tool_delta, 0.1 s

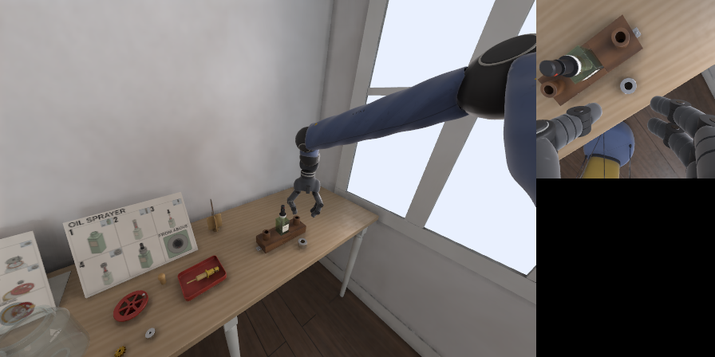R 164 498 676, 0 100 0, 100 0 -7, 60, tips 0 -42 177, 15 41 178, -15 40 178. Base. Camera 715, 0 44 90, 100 0 0

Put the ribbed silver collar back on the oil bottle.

R497505556500500479501t500499500i500500500m500500500 B500500500
